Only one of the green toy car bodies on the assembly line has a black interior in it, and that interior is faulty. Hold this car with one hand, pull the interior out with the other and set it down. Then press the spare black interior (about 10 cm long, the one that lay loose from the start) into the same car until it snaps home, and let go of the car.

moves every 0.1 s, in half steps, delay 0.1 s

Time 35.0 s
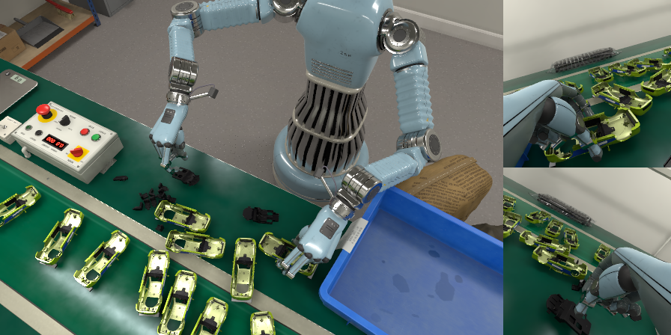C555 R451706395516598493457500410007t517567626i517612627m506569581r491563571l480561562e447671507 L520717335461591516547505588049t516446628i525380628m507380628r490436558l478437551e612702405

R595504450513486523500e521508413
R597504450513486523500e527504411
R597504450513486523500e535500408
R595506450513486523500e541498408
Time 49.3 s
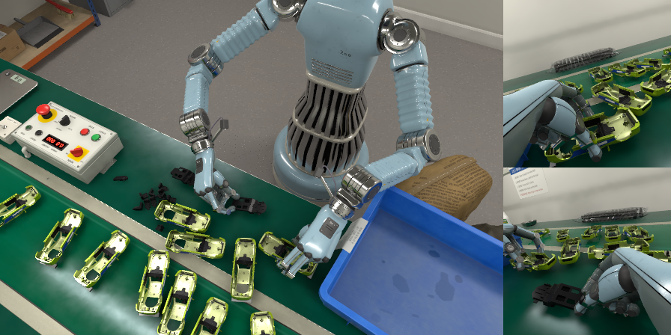C555 R482722374572567485475505403001t517570627i516607627m507569581r491563570l479561561e459698493 L519717335461590516547505588049t515446628i525380628m507380627r490436558l478437551e612702405

Rt499505499m500499496r500500496l501500496
Rt499506501m500499496r499500496
Rr499500496l501500497
Rt499504500m501499496r499500496l500500497 L502502499
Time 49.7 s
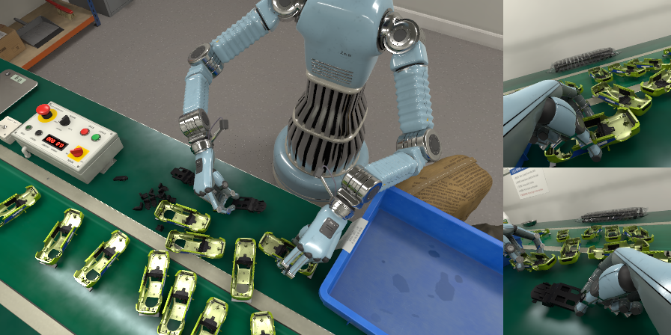C555 R482722374573567485475505403000t518572628i517606627m506567579r491562565l479561557e459698493 L519717335461590516547505588049t515446628i525380628m507380627r490436558l478437551e612702405

Rt498504499i501492499m501499496r500500496l500500497
Ri501491498m501499496r500500496l500500497
R502500499t498505498m501499496r500501497l500501497
R502494499501500504500t497503499i501494499
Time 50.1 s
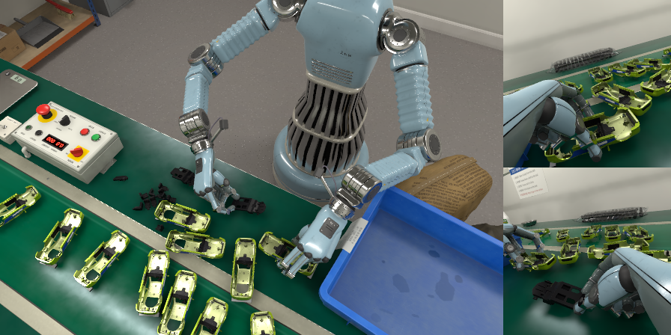C555 R482722374573567485475505403000t518572628i516606627m506565578r491561561l479561554e459698493 L519717335461590516547505588049t515446628i525380628m507380627r490436558l478437551e612702405

R504488499503500509500t497502499i501495499m501499496r499502498l500501498 L500502500
R502484499504500511500i501496500r499502499l501500500
R502486499504500511500t498501499i500498500
R502484499502500512500t498501498r500501501
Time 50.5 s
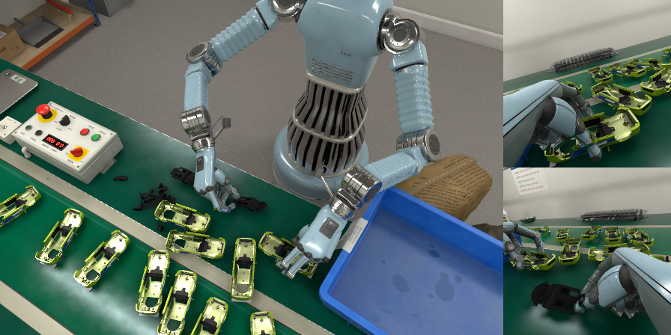C555 R482720374568572486475506403000t518574627i517602627m506563578r490563559l478562552e457694492 L519717335461590516547505588049t515446628i525380628m507380627r490436558l478437551e612702405

R502484499502500512500t498501498i500498500
Rt497502500i500496501m501506504r500500512l502498511
Rt497504500
Ri500496500
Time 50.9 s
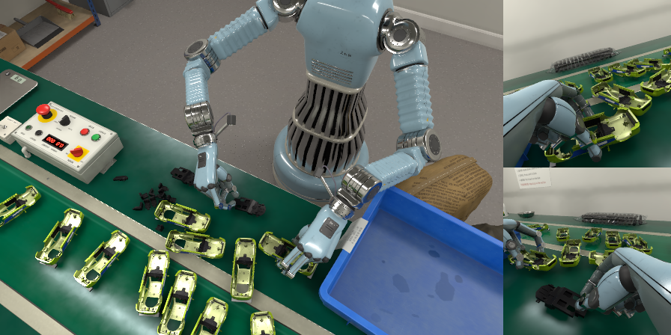C555 R483717374563576487474505403000t519576626i517600627m506564579r491563566l480560558e457692491 L519717335461590516547505588049t515446628i525380628m507380627r490436558l478437551e612702405

Rt498502500i501495500r500500503
Rt497497500 L502502499
Ri501495500 L500500500
Rt497506498i500495500
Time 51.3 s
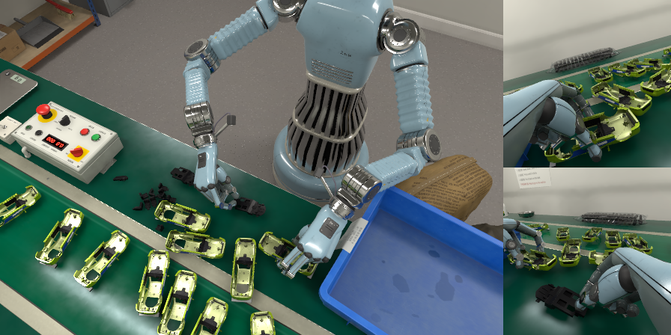C555 R482717374564576487474505403000t519577627i518598628m506567580r491563571l480560563e457692491 L519717335461590516547505588049t515446628i525380628m507380627r490436558l478437551e612702405

Rt497502500 Lt502484499
Rt498503500
Rt498499500i501498500m500501501
Rt498495500i499513499
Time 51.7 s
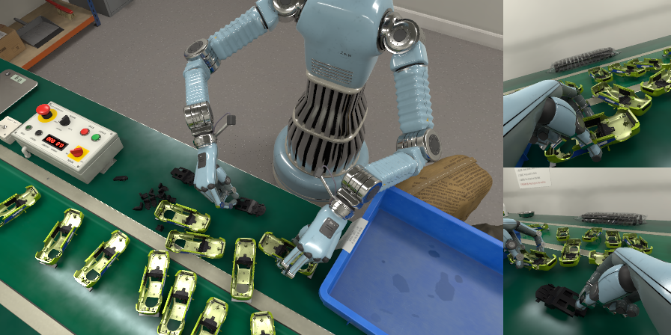C555 R483718374564576487474505403000t518579627i518596628m507569580r491563571l480560563e457692491 L519717335461591516547505588049t516446628i525380628m507380627r490436558l478437551e612702405

Rt498488501i500517499m499500501
Rt498492500i499515499
Rt498491501
Rt499497500
